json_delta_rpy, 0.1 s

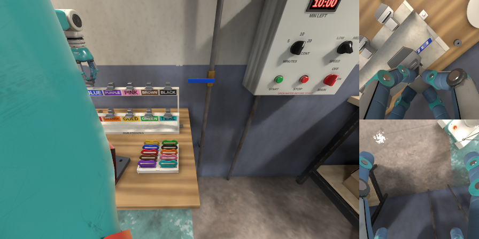R 537 -218 520, 0 0 -100, 0 100 0, 126, tips 0 -73 123, 72 0 123, 0 72 123, -72 0 123. L 144 819 257, 0 1 -100, -83 56 1, 13, tips 0 14 122, 14 0 122, 0 -13 122, -14 0 122. Base. Head 55 35. Camera 126 72 454, 47 67 -57, 82 -57 0

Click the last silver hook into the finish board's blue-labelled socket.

{"left": {"position": {"x": -0.1, "y": 0.4, "z": -2.2}, "grip": 0.00}}
